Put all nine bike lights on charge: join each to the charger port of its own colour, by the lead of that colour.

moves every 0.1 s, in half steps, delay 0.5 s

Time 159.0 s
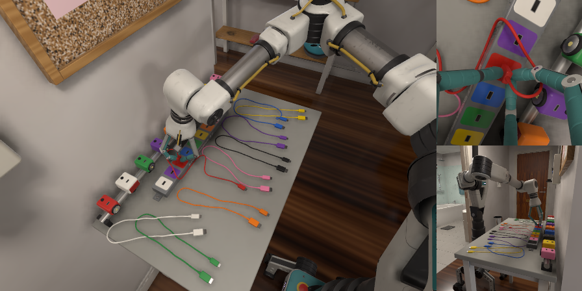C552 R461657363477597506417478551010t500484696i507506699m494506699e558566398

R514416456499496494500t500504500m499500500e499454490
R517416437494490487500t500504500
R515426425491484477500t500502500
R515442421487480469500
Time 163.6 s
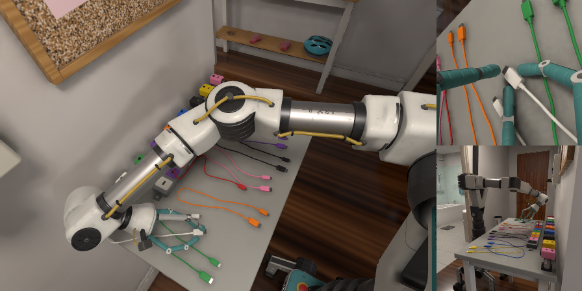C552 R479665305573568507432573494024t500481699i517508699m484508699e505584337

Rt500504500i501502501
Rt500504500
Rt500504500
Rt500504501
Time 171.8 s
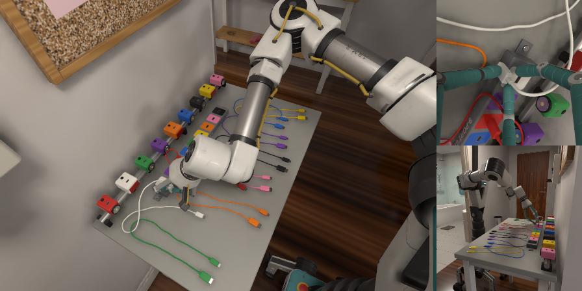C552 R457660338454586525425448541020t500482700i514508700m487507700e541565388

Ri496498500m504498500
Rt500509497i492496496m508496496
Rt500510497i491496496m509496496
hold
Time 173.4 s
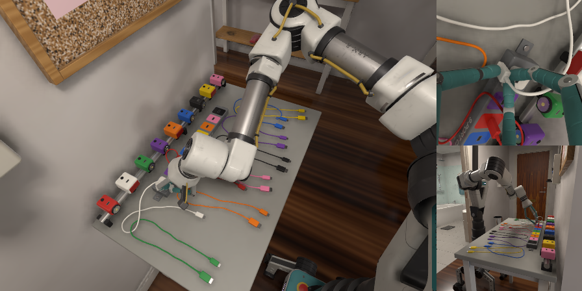C552 R457658338457587523423451542005t500482699i505502699m496502699e542562388

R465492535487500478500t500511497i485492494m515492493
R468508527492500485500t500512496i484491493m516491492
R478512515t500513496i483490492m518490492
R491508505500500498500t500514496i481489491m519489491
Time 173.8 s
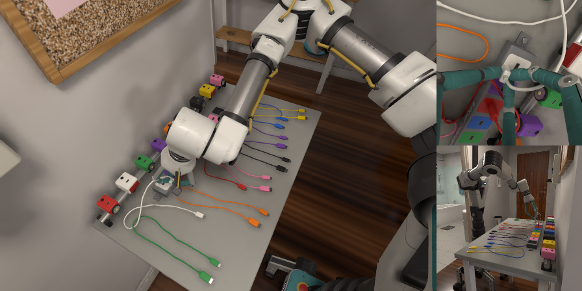C552 R458650339468593518418463544004t500484699i505502699m496502699e544556388

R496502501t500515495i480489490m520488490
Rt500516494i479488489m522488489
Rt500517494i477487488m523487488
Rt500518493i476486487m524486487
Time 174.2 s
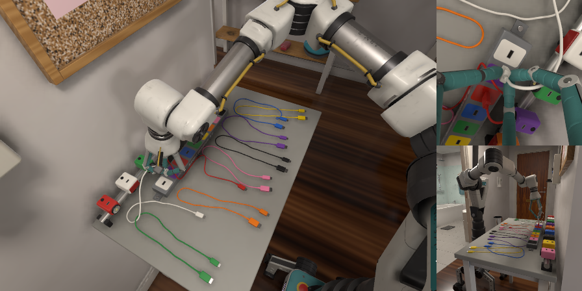C552 R454648345481598510414478547003t500485698i504502699m496502699e543554386

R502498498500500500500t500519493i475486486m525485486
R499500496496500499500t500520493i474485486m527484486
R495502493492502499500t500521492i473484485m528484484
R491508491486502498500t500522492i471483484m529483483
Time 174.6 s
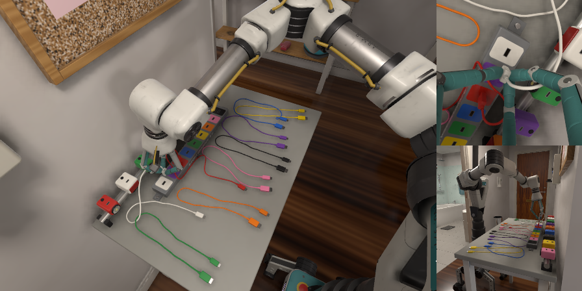C552 R453649346482598510414479547003t500485698i504502699m497502699e541555386

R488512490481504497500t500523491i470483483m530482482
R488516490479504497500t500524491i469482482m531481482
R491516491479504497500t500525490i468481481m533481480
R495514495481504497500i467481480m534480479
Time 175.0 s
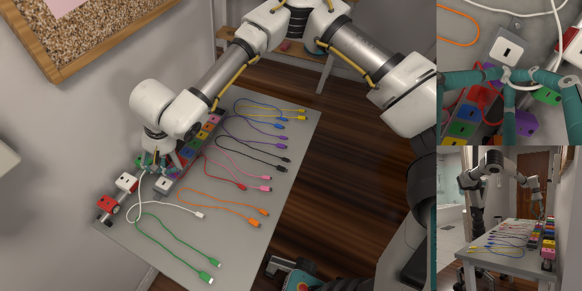C552 R453649346482598509414480547002t500486698i504502699m497502699e541555386

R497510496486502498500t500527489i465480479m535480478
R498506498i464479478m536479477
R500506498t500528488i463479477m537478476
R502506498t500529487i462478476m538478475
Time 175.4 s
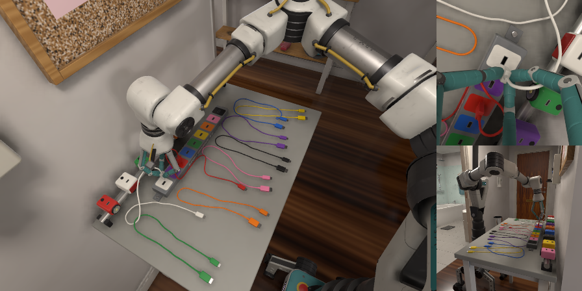C552 R451652344484599500415486550002t500486698i504502699m497502699e541559387

R502504498
R502504498
R502506498
hold
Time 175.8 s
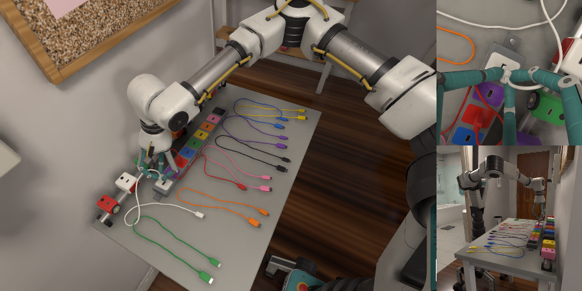C552 R450654343485598491415492552002t500487698i504502699m497502699e542562388

Rt500528488
hold
hold
R502502498t500536483i454473467m546472466
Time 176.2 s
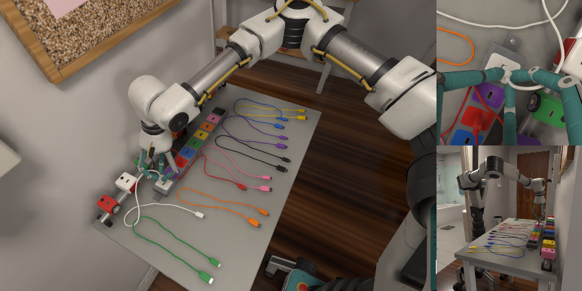C552 R450655343485598491415492552001t500487697i504503699m497503699e542563388

R504504497t500537482i453472465m547471465
R506508497t500538482i452471465m548471464
R508512497t500538481i451471463m549470462
R508518497e498508500
R508522497e498508500
R508522497500500498500e498508500
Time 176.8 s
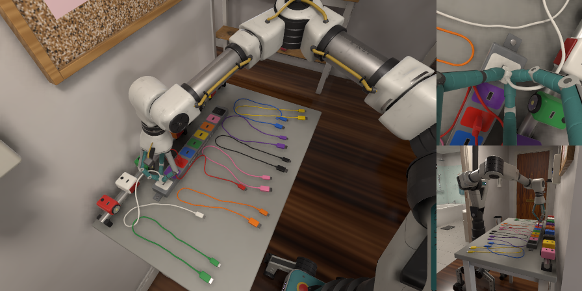C552 R450655343485598491415492552001t500488697i503503699m497503699e542563388

R508520497
hold
hold
R502506500t500537482i451470464m548470464
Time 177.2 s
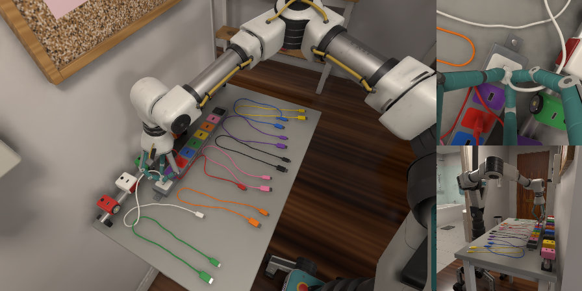C552 R450656343485598491415491552001t500489696i503503698m497503699e542564389

R498498500t500527489i464478476m535477476
R498496500t500506498i491494493m507493493
R498494500t500492502i512506500m487506500
Rt500491503i514507502m484507502
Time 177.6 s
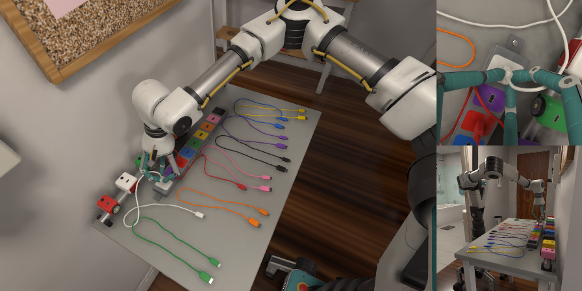C552 R450657343484598491415491552001t500489696i504504698m498504698e542564389

R500492498t500491503
R501488496t500496501i506503501m494503501
R501480496t500499500
R503466495t500501500
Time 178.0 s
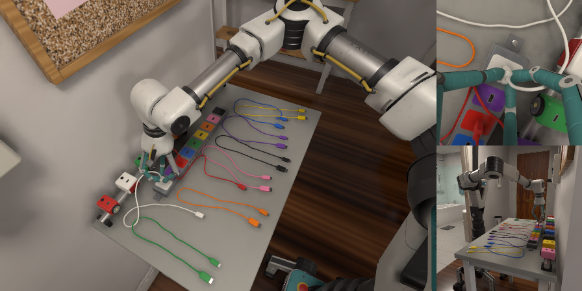C552 R450657343485598491415492553002t500487697i504503698m497504698e542564388

R507452493
R510438486t500501500
R515426476e507460495
R521418452499500496500
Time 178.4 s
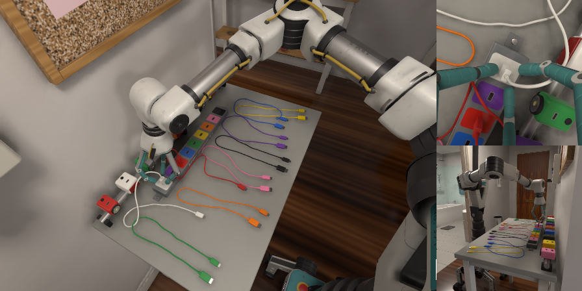C552 R450657343485598491415492553030t500477700i518510700m482510700e542563388

R528416431497500490500
R532426413493500481500
R531438405488498473500
R532454398487498468500
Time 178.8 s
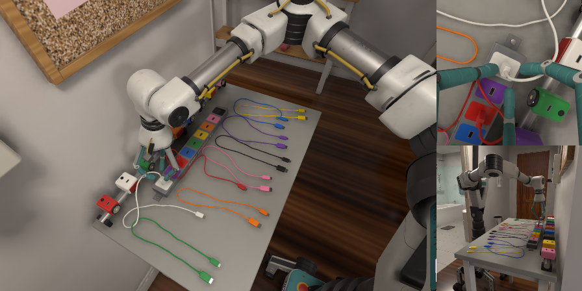C552 R451650343485598491415492552030t500478700i519511699m481511699e543560388

R533464394485498466500
R533476392485498464500
R534484390485498464500e441504444
R534494390485498466500e443512444
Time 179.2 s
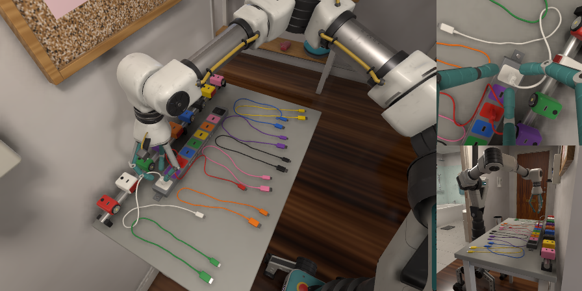C552 R455636333490599489415497553030t500478700i519511699m481511699e542552386

R536502390485498466500e446518445
R537512392485498466500e446532447
R537520394485498466500e446540445
R538530398485498466500e448550447
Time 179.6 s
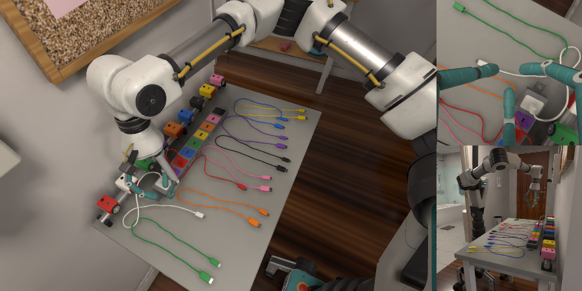C552 R462630315509598481416517551030t500478700i519511699m481511699e533550377

R538542401485498466500e452560450
R539556409485498466500e455572452
R537568420485498468500e461580457
R533576437486500472500e469582464
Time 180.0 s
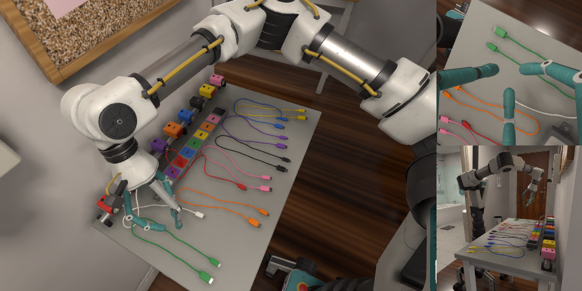C552 R470629296529592473421539548030t500478700i519511699m481511699e524552367

R530578453488500475500
R524570472491500481500
R518556483494500487500
R509534493
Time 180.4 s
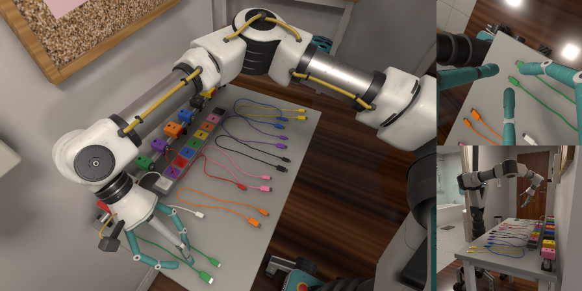C552 R478635279547581466431558543030t500478700i519511699m481511699e515561358

hold
hold
hold
R501504506t500502500i498499500m502499500
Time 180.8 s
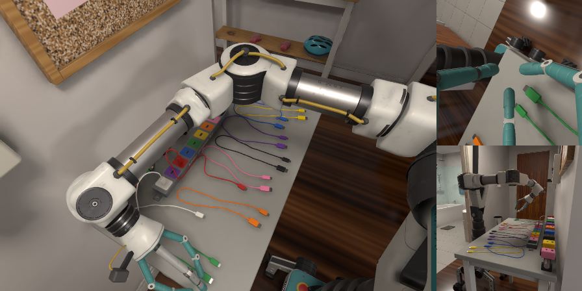C552 R484648270560570461441571538030t500478700i519511699m481511699e511574353

R502510516t500504499i495498499m505497499
R504520526500498500500t500502500i498499500m501499500
R503530532
R503538532
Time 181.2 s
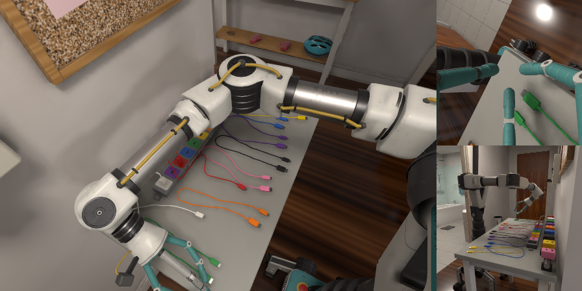C552 R485652269562568460443573537030t500478700i519511699m481511699e511578352

R502544528e503522506
R501544518
R501542508502498502500
R500534502
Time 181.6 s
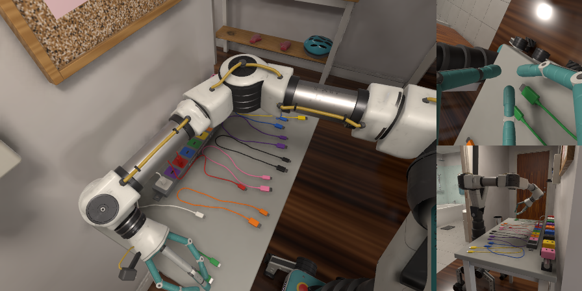C552 R485654272562568461443573536024t500481699i516509699m484509699e511579353

R502522500
R502510498500500500500
R502504498
hold
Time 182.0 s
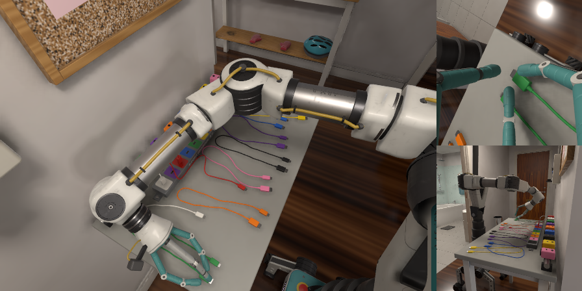C552 R485662277562568461443573536025t500481700i516509699m483509699e512583355

Rt500503500i498500501m502500501
Rt500505500i496499501m504500501
Rt500505500i496499500m504499500
Rt500505500i495498500m505499500
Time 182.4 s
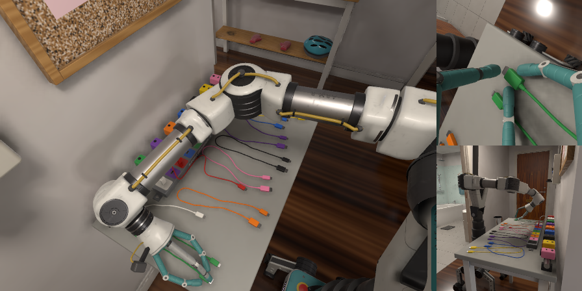C552 R485665277562568461442573536025t500481700i516508699m483509699e512585354

Rt500505500i499501500m501501500
R502500498t500505500
Rt500505500
Rt500505500
